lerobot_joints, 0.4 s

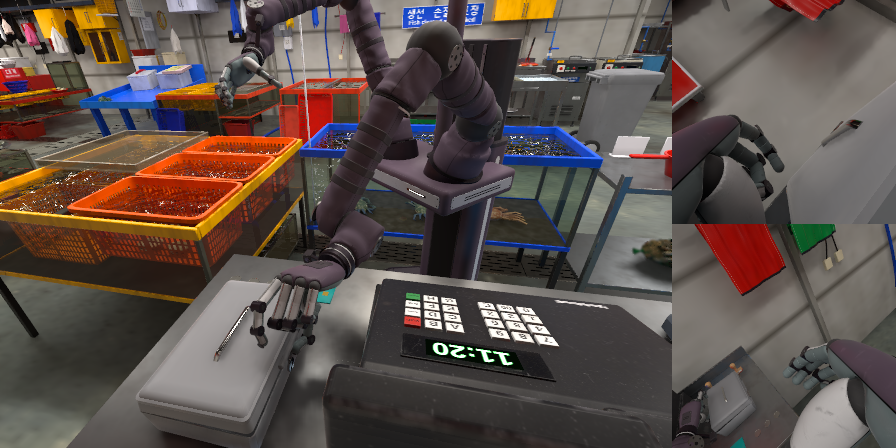R joints 0 3 2 105 44 38 -4, 566 -110 364, -1 87 -50, 99 -6 -12, 114, tips 15 -24 137, 21 109 141, 4 109 141, -13 110 136, -28 111 118. L joints 4 50 -12 95 17 -59 -31, 769 439 84, 63 45 -63, -65 -13 -75, 37, tips 15 -4 130, 15 -78 130, 7 -35 80, -9 -32 70, -22 -32 63. Torso joints 534. Camera 857 772 476, -44 -75 -49, -85 52 -4
{"right_j1.pos": -0.1, "right_j2.pos": 3.4, "right_j3.pos": 2.3, "right_j4.pos": 104.5, "right_j5.pos": 43.8, "right_j6.pos": 38.1, "right_j7.pos": -3.6, "right_grip.pos": 100, "right_thumb_x.pos": 15.1, "right_thumb_y.pos": -24.4, "right_thumb_z.pos": 137.4, "right_index_x.pos": 21.1, "right_index_y.pos": 109.2, "right_index_z.pos": 140.6, "right_middle_x.pos": 3.9, "right_middle_y.pos": 109.5, "right_middle_z.pos": 140.5, "right_ring_x.pos": -12.6, "right_ring_y.pos": 110.0, "right_ring_z.pos": 135.9, "right_little_x.pos": -28.1, "right_little_y.pos": 111.1, "right_little_z.pos": 118.2, "left_j1.pos": 4.0, "left_j2.pos": 49.8, "left_j3.pos": -11.9, "left_j4.pos": 94.8, "left_j5.pos": 17.0, "left_j6.pos": -58.8, "left_j7.pos": -31.2, "left_grip.pos": 33, "left_thumb_x.pos": 14.9, "left_thumb_y.pos": -4.2, "left_thumb_z.pos": 129.5, "left_index_x.pos": 15.1, "left_index_y.pos": -78.2, "left_index_z.pos": 129.9, "left_middle_x.pos": 6.6, "left_middle_y.pos": -35.0, "left_middle_z.pos": 80.3, "left_ring_x.pos": -8.8, "left_ring_y.pos": -32.5, "left_ring_z.pos": 70.1, "left_little_x.pos": -22.3, "left_little_y.pos": -31.7, "left_little_z.pos": 63.0, "t1.pos": 533.9}

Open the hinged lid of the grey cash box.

{"right_j1.pos": -0.1, "right_j2.pos": 3.4, "right_j3.pos": 2.3, "right_j4.pos": 104.5, "right_j5.pos": 43.8, "right_j6.pos": 38.1, "right_j7.pos": -3.7, "right_grip.pos": 100, "right_thumb_x.pos": 15.1, "right_thumb_y.pos": -24.4, "right_thumb_z.pos": 137.4, "right_index_x.pos": 21.1, "right_index_y.pos": 109.2, "right_index_z.pos": 140.6, "right_middle_x.pos": 3.9, "right_middle_y.pos": 109.5, "right_middle_z.pos": 140.5, "right_ring_x.pos": -12.6, "right_ring_y.pos": 110.0, "right_ring_z.pos": 135.9, "right_little_x.pos": -28.1, "right_little_y.pos": 111.1, "right_little_z.pos": 118.2, "left_j1.pos": -2.7, "left_j2.pos": 42.3, "left_j3.pos": -17.3, "left_j4.pos": 93.7, "left_j5.pos": 15.4, "left_j6.pos": -38.3, "left_j7.pos": -44.7, "left_grip.pos": 31, "left_thumb_x.pos": 14.9, "left_thumb_y.pos": -6.2, "left_thumb_z.pos": 128.5, "left_index_x.pos": 15.2, "left_index_y.pos": -77.7, "left_index_z.pos": 130.3, "left_middle_x.pos": 6.6, "left_middle_y.pos": -35.0, "left_middle_z.pos": 80.4, "left_ring_x.pos": -8.8, "left_ring_y.pos": -32.5, "left_ring_z.pos": 70.1, "left_little_x.pos": -22.3, "left_little_y.pos": -31.7, "left_little_z.pos": 63.1, "t1.pos": 534.1}
